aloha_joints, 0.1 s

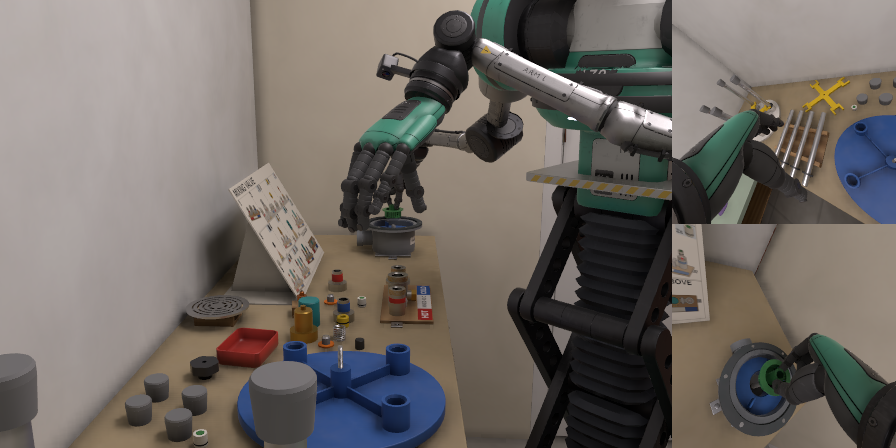R joints -36 24 104 56 36 -52 -8, -246 -783 140, 0 0 -100, -15 -99 0, 6, tips 16 32 124, 15 62 125, 7 45 63, -10 43 56, -22 41 51. L joints 57 11 -58 99 22 -99 60, 495 -40 344, 0 0 -100, -100 0 0, 96, tips 15 12 123, 21 -106 124, 4 -106 125, -13 -107 122, -28 -104 102. Torso joints 362. Base. Camera 1023 515 508, -61 -76 -23, -77 63 -2
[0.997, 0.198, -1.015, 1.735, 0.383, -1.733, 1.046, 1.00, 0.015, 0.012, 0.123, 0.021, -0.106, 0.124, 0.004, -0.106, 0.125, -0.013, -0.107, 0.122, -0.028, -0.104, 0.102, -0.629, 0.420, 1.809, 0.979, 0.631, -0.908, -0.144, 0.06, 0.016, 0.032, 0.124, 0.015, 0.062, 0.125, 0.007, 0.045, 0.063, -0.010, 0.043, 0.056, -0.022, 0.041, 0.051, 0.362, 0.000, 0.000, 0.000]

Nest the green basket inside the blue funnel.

[0.997, 0.198, -1.015, 1.735, 0.383, -1.733, 1.046, 1.00, 0.015, 0.012, 0.123, 0.021, -0.106, 0.124, 0.004, -0.106, 0.125, -0.013, -0.107, 0.122, -0.028, -0.104, 0.102, -0.610, 0.414, 1.799, 0.949, 0.630, -0.848, -0.166, 0.00, 0.017, 0.044, 0.121, 0.017, 0.049, 0.121, 0.006, 0.044, 0.064, -0.010, 0.043, 0.056, -0.022, 0.042, 0.051, 0.362, 0.000, 0.000, 0.000]
